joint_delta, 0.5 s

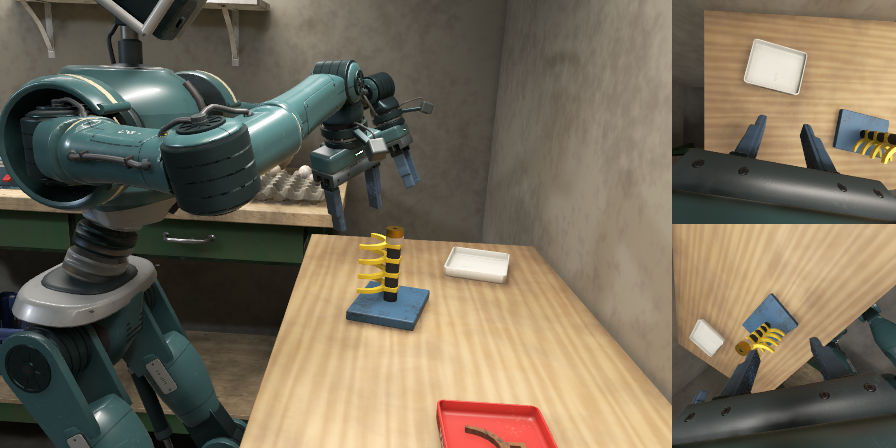R joints 93 34 -75 112 -87 85 116, 422 -42 211, 15 29 -94, -58 -75 -32, 70. L joints 74 71 -59 112 -102 85 31, 488 340 194, 43 -6 -90, -12 -99 0, 48. Torso joints 390. Base. Camera 539 -948 441, -16 95 -27, 98 17 4

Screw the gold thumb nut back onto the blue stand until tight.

R500502501501503501496500 L500500500500500500500500 B500500500
